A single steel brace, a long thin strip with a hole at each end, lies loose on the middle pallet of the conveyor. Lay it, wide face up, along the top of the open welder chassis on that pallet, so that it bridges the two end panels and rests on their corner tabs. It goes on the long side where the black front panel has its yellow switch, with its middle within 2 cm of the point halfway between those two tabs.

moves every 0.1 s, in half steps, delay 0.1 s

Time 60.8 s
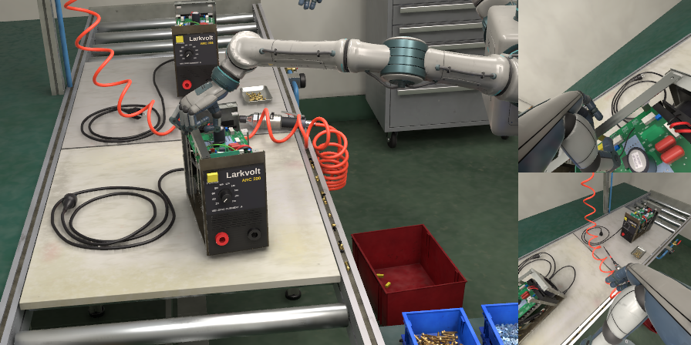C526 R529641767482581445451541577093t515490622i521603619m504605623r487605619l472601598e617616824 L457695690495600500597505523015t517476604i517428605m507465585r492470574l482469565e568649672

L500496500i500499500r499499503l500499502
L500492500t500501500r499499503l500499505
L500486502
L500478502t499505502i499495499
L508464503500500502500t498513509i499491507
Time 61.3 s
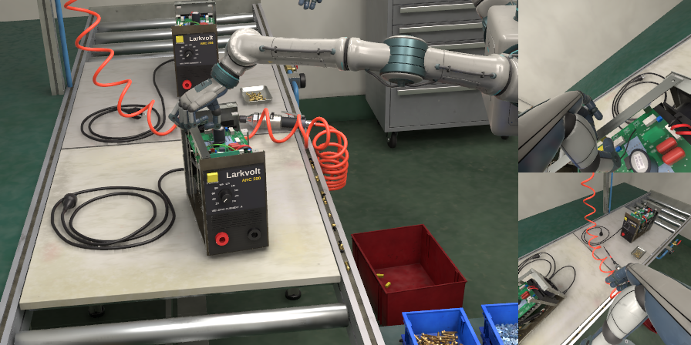C526 R529641767482581445451541577093t515490622i521603619m504605623r487605619l472601598e617616824 L457692690494600500597505524018t517478605i517426605m507464587r491469578l482468570e568649672

L518452504499500508500l500500501
L530446505496500518500i499493507
L539446508493500527500
L545452511491500533500
L547460513490502535500
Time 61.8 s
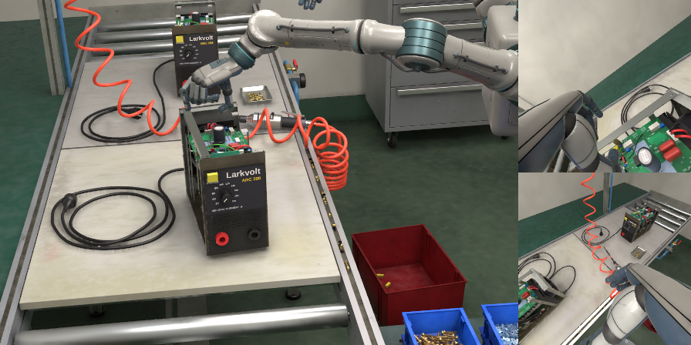C526 R529641767482581445451541577093t515490622i521603619m504605623r487605619l472601598e617616824 L464678692474597495594526523036t515490613i515415614m507464587r491469579l482468570e577634658

L547468513493502533500e541468454
L545470513493500533500e538476462
L547472513492500535500e533478471
L549472513490500535500e530480477
L551472513490500535500
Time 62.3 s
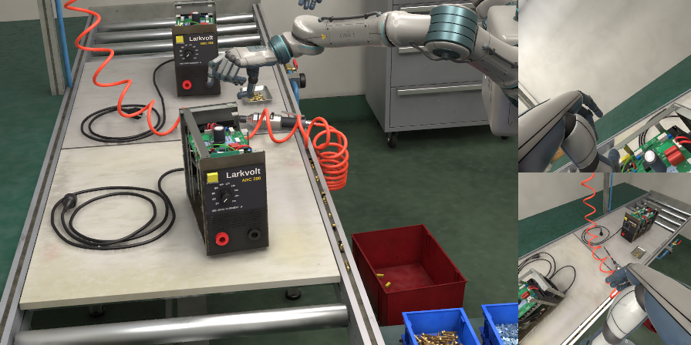C526 R529641767482581445451541577093t515490622i521603619m504605623r487605619l472601598e617616824 L477668695444582488579558519036t515490613i515415614m507464587r491469579l482468570e588627648

L553472515490500535500
L551472515493500531500
L543476512494500523500
L525486507497500512500
hold
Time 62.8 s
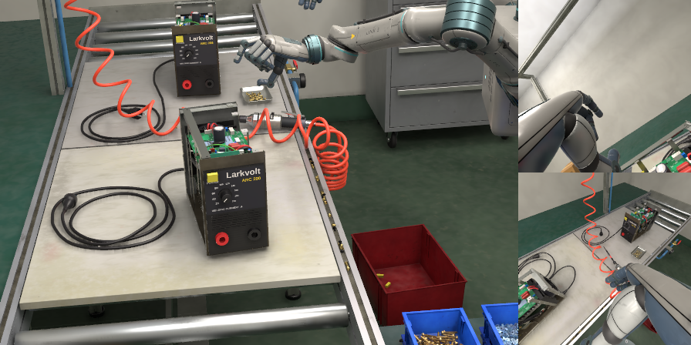C526 R529641767482581445451541577093t515490622i521603619m504605623r487605619l472601598e617616824 L488661698425564484563577515036t515490613i515415614m507464587r491469579l482468570e594622646

L500502498500500500500
hold
hold
hold
hold
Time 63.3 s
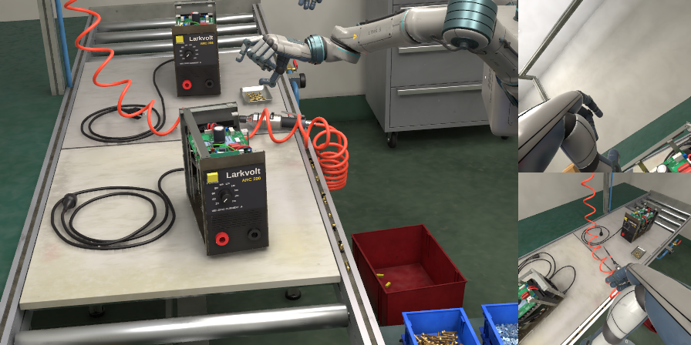C526 R529641767482581445451541577093t515490622i521603619m504605623r487605619l472601598e617616824 L488661698425564484562577515036t515490613i515415614m507464587r491469579l482468570e594622646

hold
hold
hold
hold
hold
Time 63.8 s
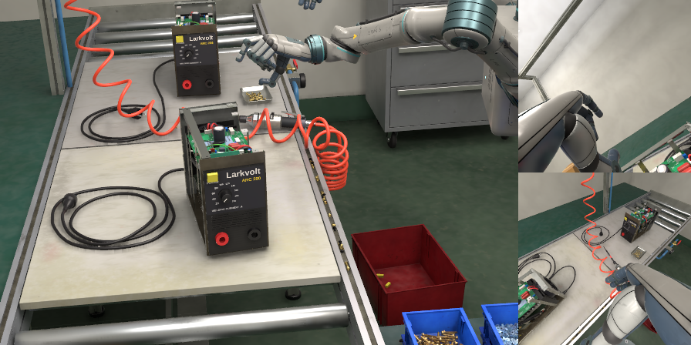C526 R529641767482581445451541577093t515490622i521603619m504605623r487605619l472601598e617616824 L488661698425564484563577515036t515490613i515415614m507464587r491469579l482468570e594622646

done
